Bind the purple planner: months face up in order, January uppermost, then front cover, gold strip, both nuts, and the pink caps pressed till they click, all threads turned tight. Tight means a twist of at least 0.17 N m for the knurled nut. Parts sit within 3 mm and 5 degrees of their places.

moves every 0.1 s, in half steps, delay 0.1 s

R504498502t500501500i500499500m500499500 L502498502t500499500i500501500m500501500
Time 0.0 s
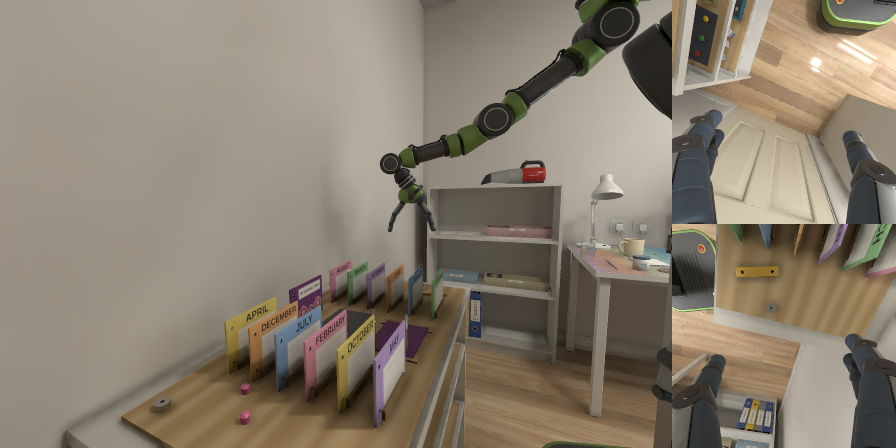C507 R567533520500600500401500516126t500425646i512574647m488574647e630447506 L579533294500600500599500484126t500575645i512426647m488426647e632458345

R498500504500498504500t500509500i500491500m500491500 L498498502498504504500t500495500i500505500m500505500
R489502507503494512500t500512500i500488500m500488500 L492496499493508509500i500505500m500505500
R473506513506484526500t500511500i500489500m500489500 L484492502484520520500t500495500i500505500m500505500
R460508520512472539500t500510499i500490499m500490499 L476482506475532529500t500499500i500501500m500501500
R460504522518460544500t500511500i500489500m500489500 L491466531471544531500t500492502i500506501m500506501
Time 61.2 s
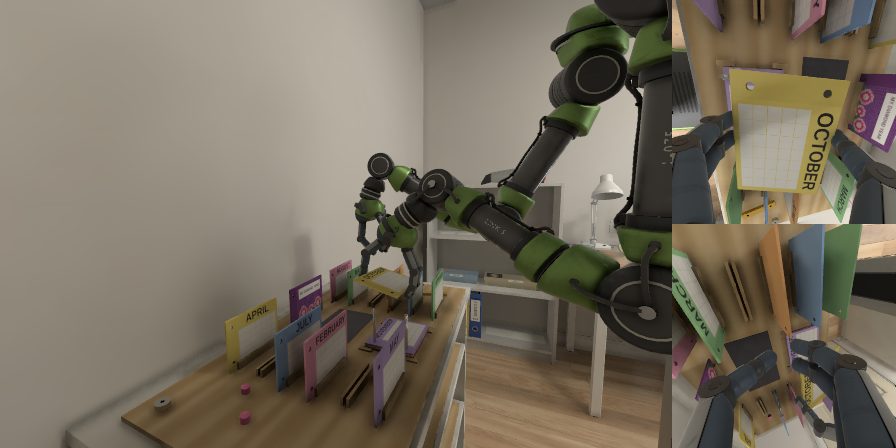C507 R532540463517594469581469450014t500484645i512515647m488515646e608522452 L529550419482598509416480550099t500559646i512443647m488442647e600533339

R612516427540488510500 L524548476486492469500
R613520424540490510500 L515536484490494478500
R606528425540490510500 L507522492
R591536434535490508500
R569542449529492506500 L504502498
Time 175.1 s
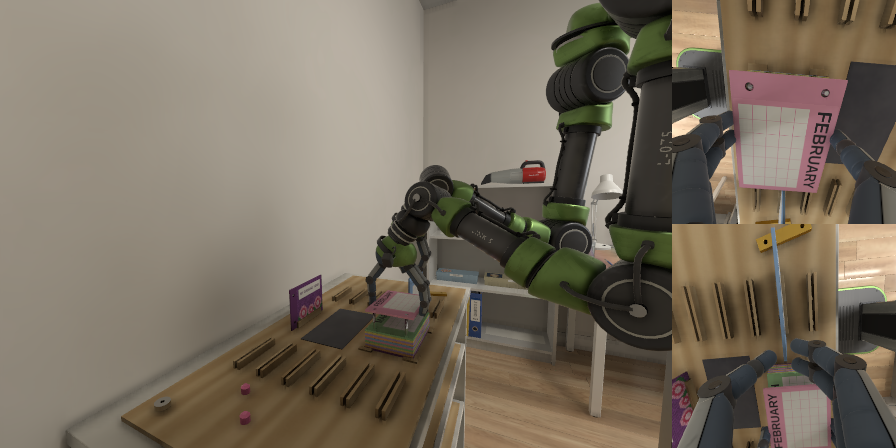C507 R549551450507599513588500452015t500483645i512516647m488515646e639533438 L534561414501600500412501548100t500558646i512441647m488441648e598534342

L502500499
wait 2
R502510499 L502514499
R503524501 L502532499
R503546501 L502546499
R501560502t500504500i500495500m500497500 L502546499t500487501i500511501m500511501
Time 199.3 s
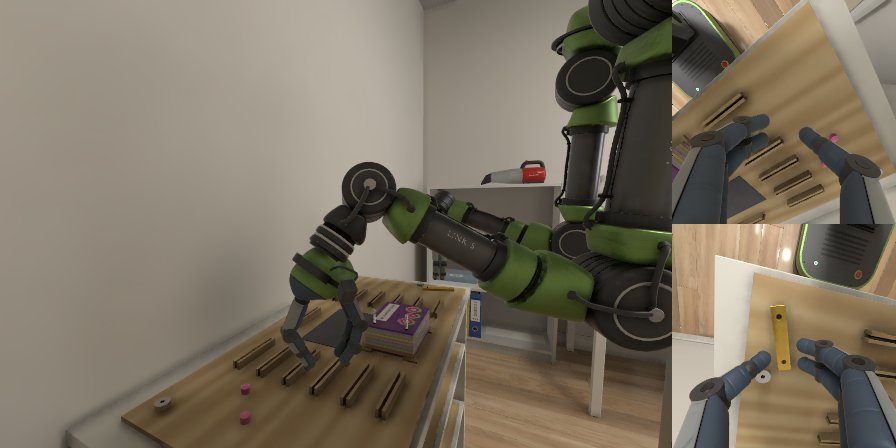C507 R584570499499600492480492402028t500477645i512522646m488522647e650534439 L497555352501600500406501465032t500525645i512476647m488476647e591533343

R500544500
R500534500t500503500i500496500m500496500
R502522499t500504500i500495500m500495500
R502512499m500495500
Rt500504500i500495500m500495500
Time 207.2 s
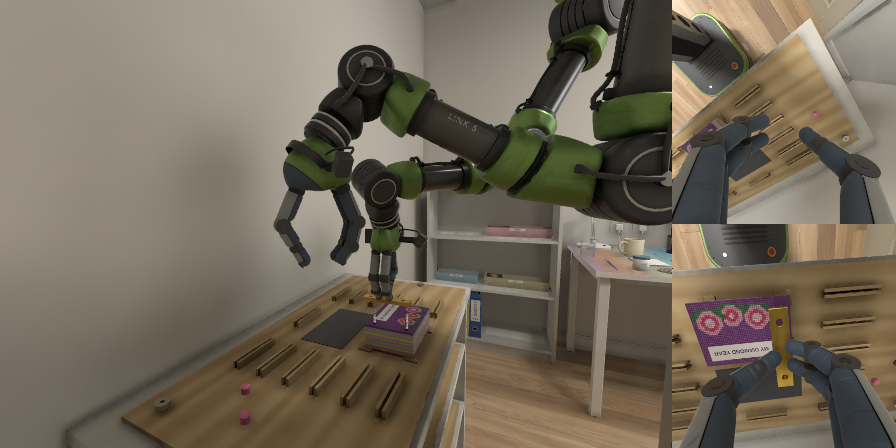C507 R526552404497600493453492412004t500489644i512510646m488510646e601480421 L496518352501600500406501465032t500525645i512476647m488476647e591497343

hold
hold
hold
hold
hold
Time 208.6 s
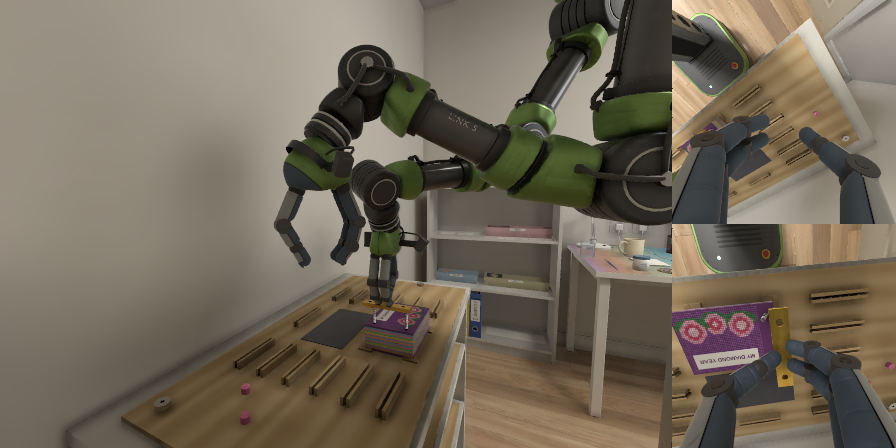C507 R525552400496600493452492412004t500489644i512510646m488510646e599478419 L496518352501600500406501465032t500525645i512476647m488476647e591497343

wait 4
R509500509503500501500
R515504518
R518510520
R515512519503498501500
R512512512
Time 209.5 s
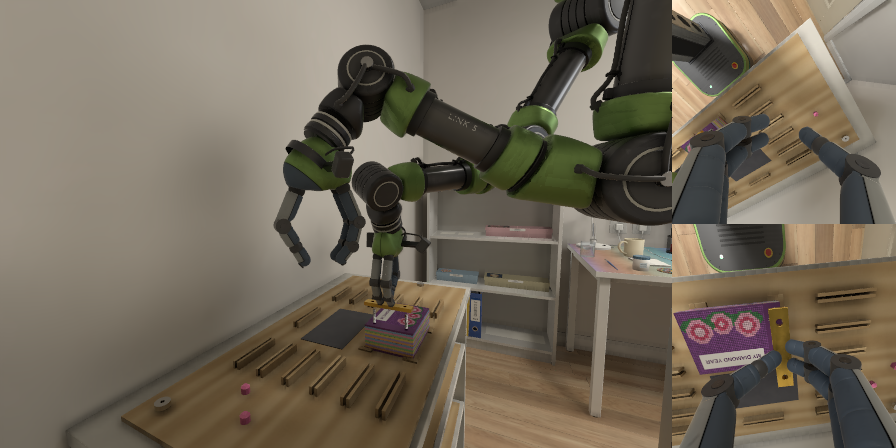C507 R527553403496600494452493412004t500489644i512510646m488510646e601480420 L496518352501600500406501465032t500525645i512476647m488476647e591497343

R507512506
R503508501
R502508499
hold
R503504501
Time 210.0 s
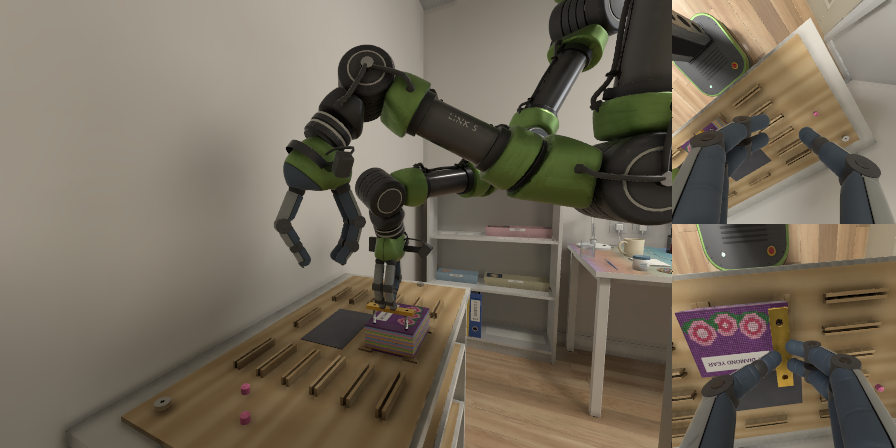C507 R528556404496600495453494412004t500489644i512510646m488510646e601481421 L496518352501600500406501465032t500525645i512476647m488476647e591497343

R503502501
hold
hold
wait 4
R503512501
R503528501
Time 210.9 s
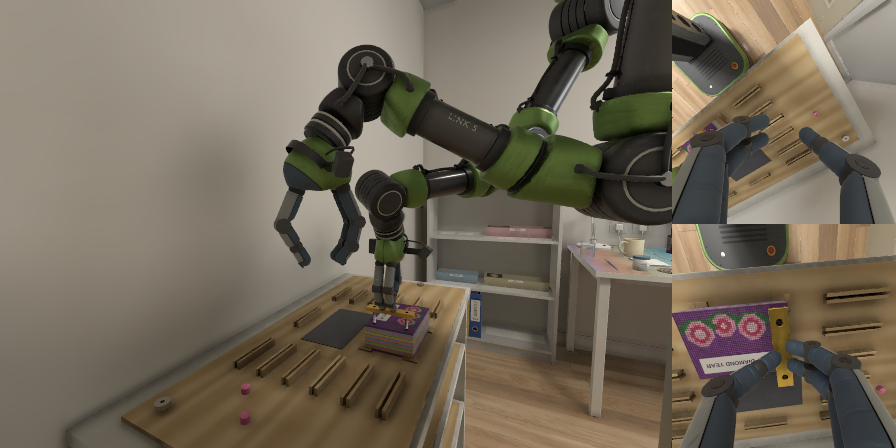C507 R528557404496600495453493412004t500489644i512510646m488510646e601481420 L496518352501600500406501465032t500525645i512476647m488476647e591497343

R503540501
R503540501i500491496
R503526501500502500500t500506497i500495497m500495497
R503512501t500496500i500505499m500505499
Rt500489502i500511501m500511501
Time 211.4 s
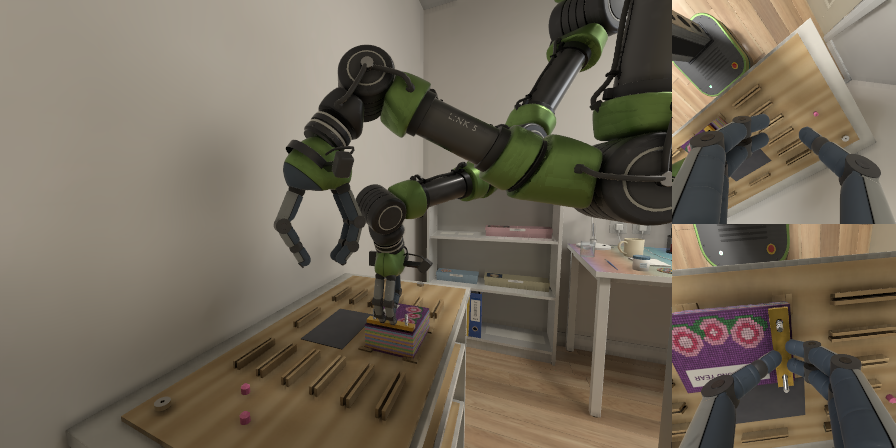C507 R528564404496600495453494412004t500489644i512510646m488510646e599479420 L496518352501600500406501465032t500525645i512476647m488476647e591497343

R504496500t500492503i500508502m500508502
R504482500t500487502i500510501m500511501
R505466502500498500500t500493500
R510452513500490500500i500505500m500505500
R520448524500478500500t500499500
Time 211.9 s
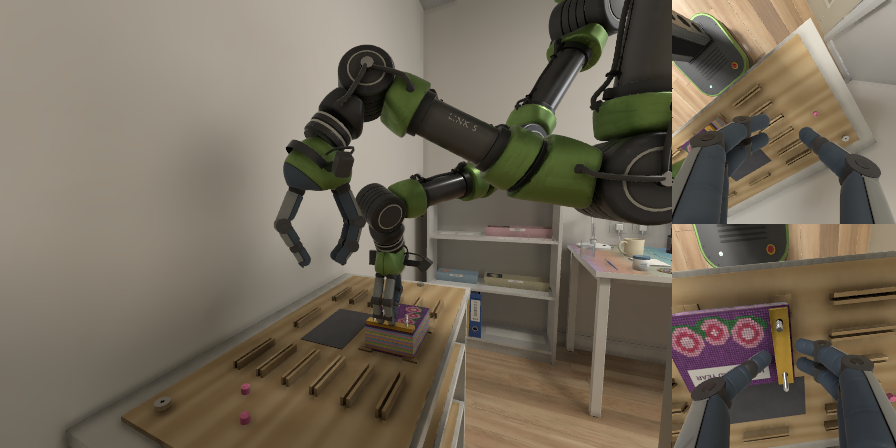C507 R528562404496600495453494412029t500476646i512522646m488522646e600479420 L496518352501600500406501465032t500525645i512476647m488476647e591497343

R530460537501466502500
R538478544503458501500
R540492550503454501500
R540496550504452500500
R539496551503452501500
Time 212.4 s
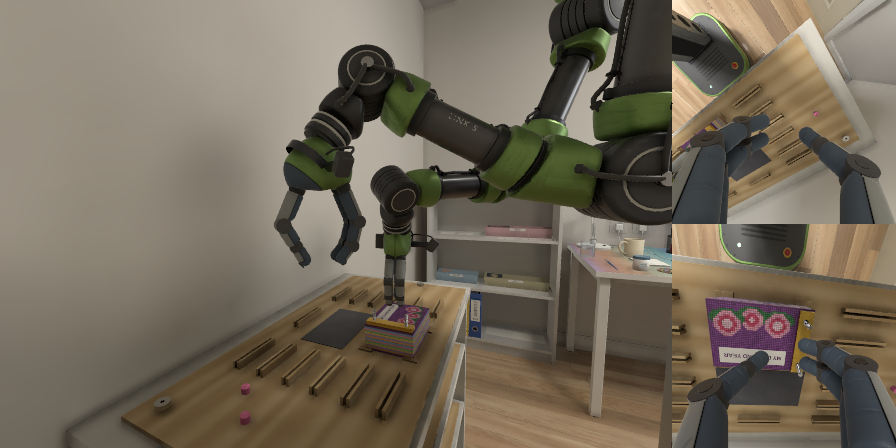C507 R534555411497600495475494403032t500475646i512524646m488524647e612487425 L497518352501600500406501465032t500525645i512476647m488476647e591497343

R540496550503450501500
R540498550503450501500
R542498549503450501500
R540498550504452500500
R540496550504452500500
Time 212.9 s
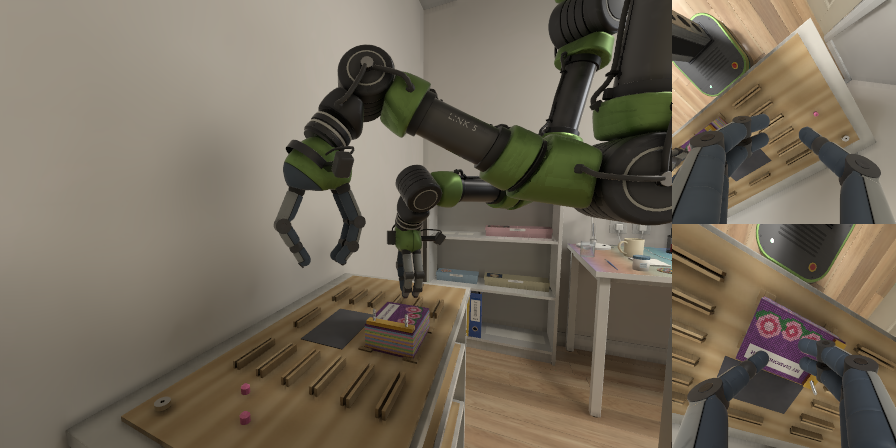C507 R542555422499600495512496401032t500475646i512524646m488524647e627494432 L496518352501600500406501465032t500525645i512476647m488476647e591497343

R540496550503452501500
R540496550503452501500
R542498549503452501500
R540498550503452501500
R540498550503452501500
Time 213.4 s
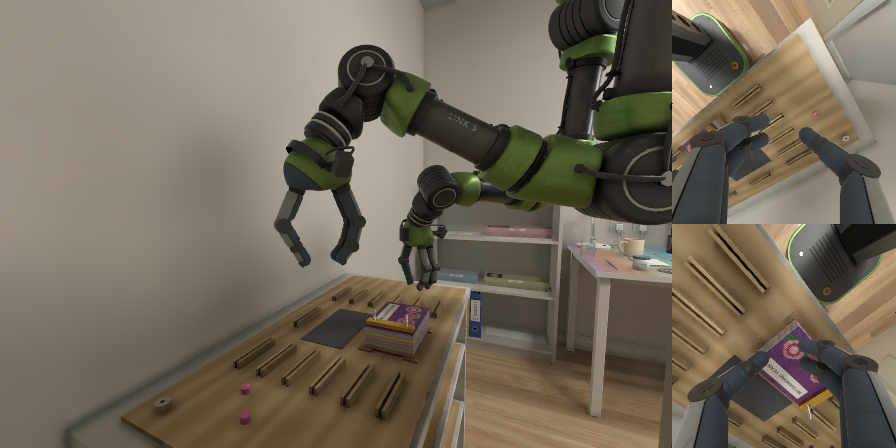C507 R550554433500600497546498411032t500475646i512524646m488524647e643496437 L496518352501600500406501465032t500525645i512476647m488476647e591497343

R540498550503452501500
R542498549503452501500
R540498548503452501500
R535496543503456501500
R530496537503464501500
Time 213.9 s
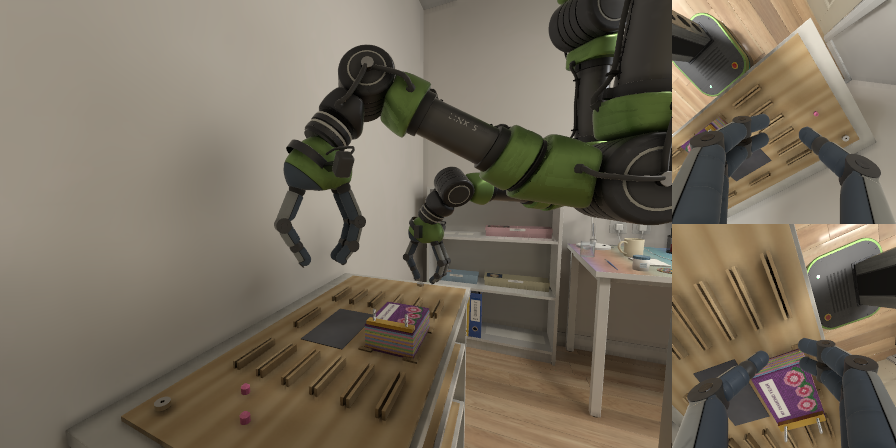C507 R559554443500600499575499434032t500475646i512524646m488524647e658497439 L497518352501600500406501465032t500525645i512476647m488476647e591497343

R522498525503476501500
hold
R507500506500494500500
hold
hold
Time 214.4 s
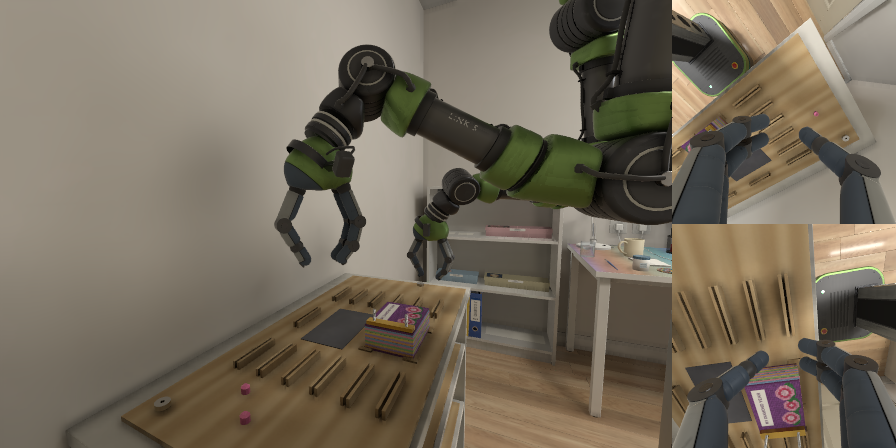C507 R563553448500600500585500448032t500475646i512524646m488524647e664496439 L497518352501600500406501465032t500525645i512476647m488476647e591497343

hold
hold
hold
R501500497
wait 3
R502498499
hold
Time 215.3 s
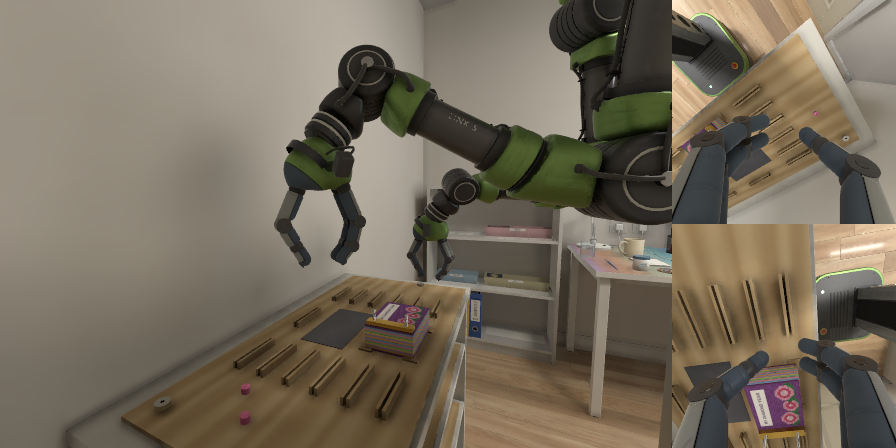C507 R563554448500600500586500448032t500475646i512524646m488524647e664496439 L496518352501600500406501465032t500525645i512476647m488476647e591497343

Re500508500 Le496508502
Re500516500 Le494514501
Re500524500 L502496499e490522502
R503496501e498530501 Le486528502
Re498534501 Le482532504
Re496540500 Le480538505
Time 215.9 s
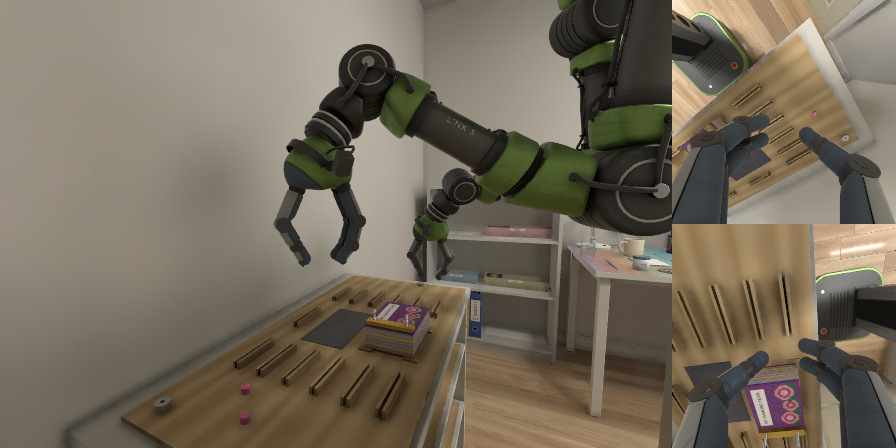C507 R563553448500600500586500448032t500475646i512524646m488524647e664499439 L496518352500600500406500465032t500525645i512476647m488476647e589500343

R502498499e496544500 Le476542505
Re494550501 Le474544505
Re491552500 Le469546505
Re489554501 Le468546506
Re489554501 Le466546507
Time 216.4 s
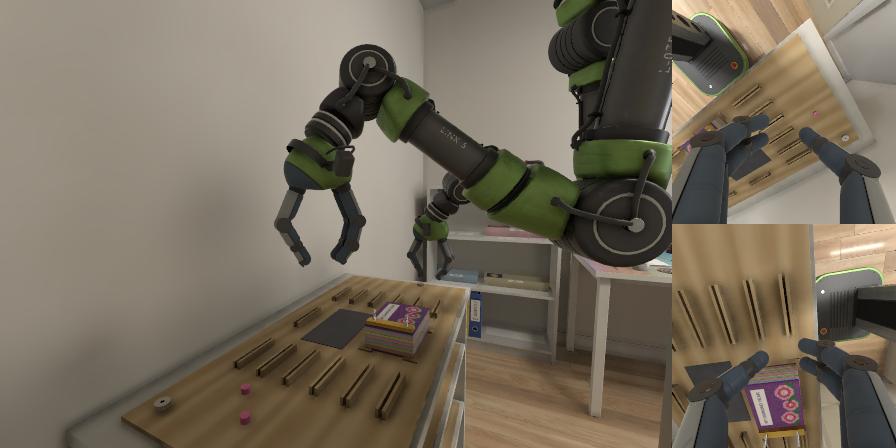C507 R563553448500600500586500448032t500475646i512524646m488524647e663509439 L497518352500600500406500465032t500525645i512476647m488476647e584509344

Re487554500 Le466546507
Re485554500 Le464544508
Re485554500 Le464544508
Re482554499 Le462542509
Re480554500 Le461542507
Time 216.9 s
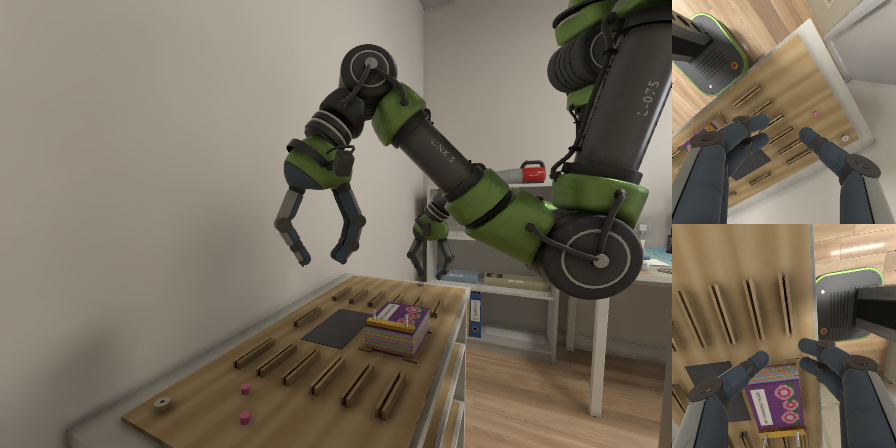C507 R563553448500600500586500448032t500475646i512524646m488524647e661520439 L496518352500600500406500465032t500525645i512476647m488476647e577518346

Re480548500 Le464536508
R502500499e482542499 L503500501e468532506
Re485534500 Le474524505
Re487528500 Le480520505
R503500501
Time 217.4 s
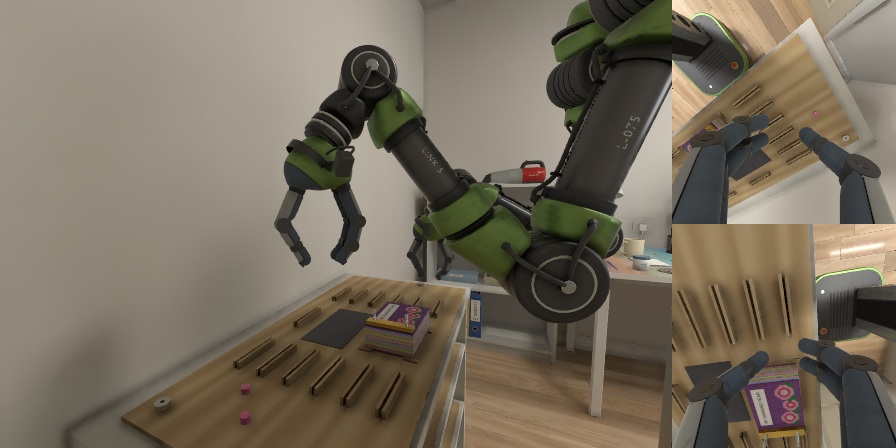C507 R562553448500600500586500448032t500475646i512524646m488524647e657530439 L497518352500600500406501465032t500525645i512476647m488476647e570526347

Re493514499 Le490510502
L502500499
hold
R502500499
hold
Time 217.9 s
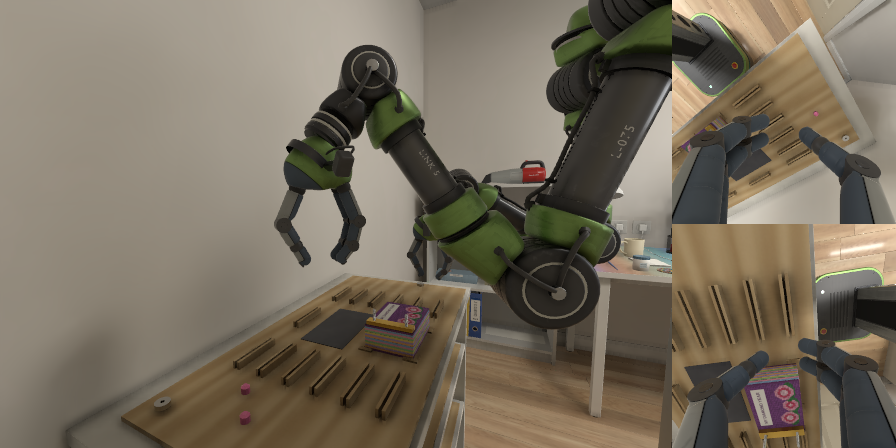C507 R563553448500600500586500448032t500475646i512524646m488524647e656533439 L496518352501600500406501465032t500525645i512476647m488476647e567528348

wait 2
L492508502
L480518505500502500500
L456534509500506500500
L433550513500508500500
L413564518501508502500
